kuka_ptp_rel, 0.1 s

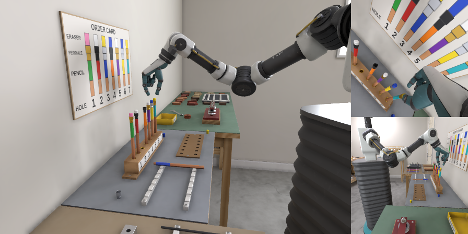R joints 31 48 93 39 -88 8, 513 -521 1112, -3 -5 -100, 98 -18 -2, 10, tips 15 29 125, 15 66 127, 7 44 74, -10 40 62, -22 39 56. Torso joints 439. Base. Camera 612 414 1254, -20 -95 -26, -98 21 -1

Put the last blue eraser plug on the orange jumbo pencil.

PTP_REL {A1 -2.84, A2 1.78, A3 -1.32, A4 1.84, A5 3.76, A6 -0.44}
GRIP(11.8)
SET_little({little_x 1.0, little_y -0.2, little_z 0.6})
